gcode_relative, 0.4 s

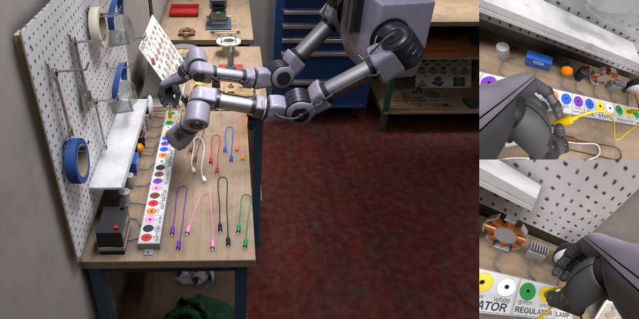R 697 -270 96, 6 2 -100, 88 -48 4, 23, tips 15 28 124, 22 66 125, 5 66 125, -11 40 66, -27 38 59. L 674 3 119, -29 -78 -56, -86 -4 51, 1, tips 16 -34 108, 22 -55 110, 5 -45 63, -12 -43 56, -28 -41 51. Base. Camera 764 1470 1000, -16 -81 -56, -98 19 0

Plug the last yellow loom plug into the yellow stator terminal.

T1 G91 G1 X-1.8 Y73.1 Z32.2 A12.6 B-5.4 C18.0 S22.7
T2 G91 G1 X0.0 Y0.0 Z0.0 A0.0 B0.0 C0.0 S0.3
